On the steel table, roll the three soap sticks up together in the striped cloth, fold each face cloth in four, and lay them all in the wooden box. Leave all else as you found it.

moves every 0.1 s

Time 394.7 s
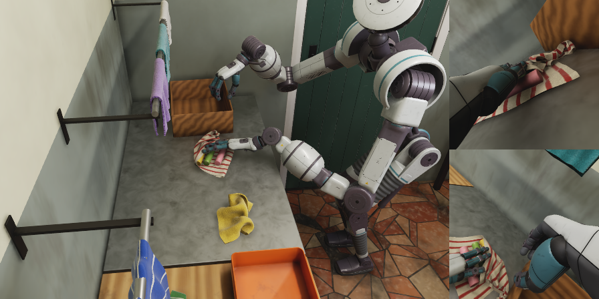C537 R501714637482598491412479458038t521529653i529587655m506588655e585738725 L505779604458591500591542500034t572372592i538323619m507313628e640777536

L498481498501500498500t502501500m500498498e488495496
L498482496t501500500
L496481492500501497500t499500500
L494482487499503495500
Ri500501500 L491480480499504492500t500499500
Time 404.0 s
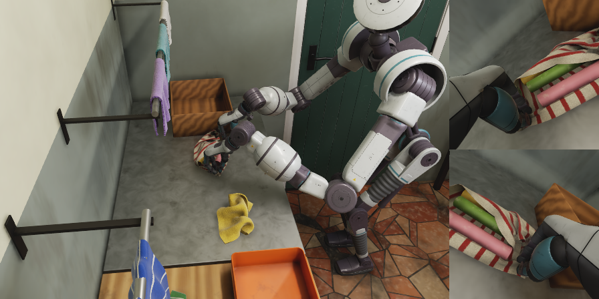C537 R505770631498600500402498522000t521547654i530565656m506562656e599760707 L492768576498600501598502479000t521454654i530436655m506438654e612757517

Rt500507498i500494498m500497498 Lt503474490i499518492m501508496
Rt501517494i500487495m500494496 Lt503474490i498518492
Rt502526490i499482493m500492495 Lm500507496
Rt503528489i499482492m501492496
hold
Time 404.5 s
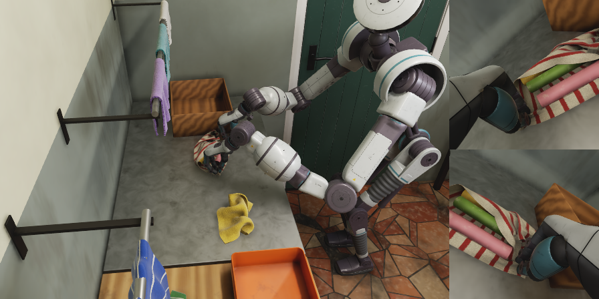C537 R505770631498600500402498522000t522548654i535560654m506560654e599760707 L492768576498600501598502479000t520453653i526436655m506439653e611757517

L500503499
R499500500i492487494 L500501499
R499497500i492488495 L499498500
R499494500i494486494 L499495500500500501500
R499491501500499501500i498483493 L499492500
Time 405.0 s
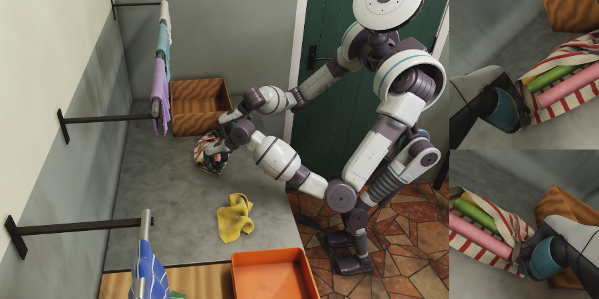C537 R505768630498600500402498521000t519549653i530562655m506560654e599760707 L492766576498600501598502479000t519453653i526436655m506439653e611756517

R499490501 L500490500500499501500
R499489500501499502500 L500488500500499502500
R498489500 L500489500
R498489500 L500490499500499501500
R497489500500499501500 L499490500500499501500
